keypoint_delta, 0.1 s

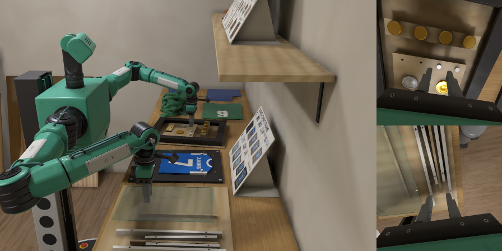R -134 630 1008, 0 100 1, -5 1 -100, 30. L 16 755 1976, -1 100 0, -18 0 -98, 32. Base. Camera 831, 0 36 93, 100 1 0

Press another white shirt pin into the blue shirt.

R500500500 L500508500 B500500500
